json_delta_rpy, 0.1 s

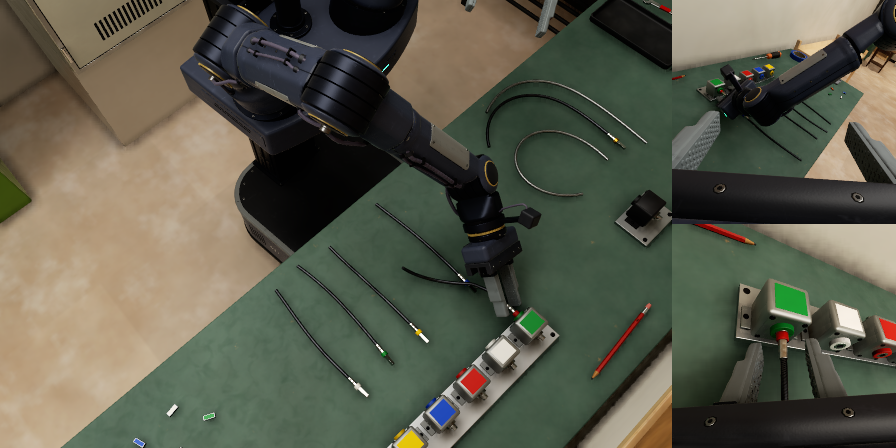R 667 -189 888, 75 -40 -53, -8 -84 53, 36. L 398 94 1149, 39 -89 -24, -85 -45 26, 110. Camera 696 -573 1859, -33 28 -90, 74 68 -5

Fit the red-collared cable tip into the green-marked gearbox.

{"right": {"position": {"x": 0.1, "y": 0.0, "z": 0.0}, "grip": 0.37}, "left": {"position": {"x": 0.1, "y": 0.0, "z": 0.0}}}
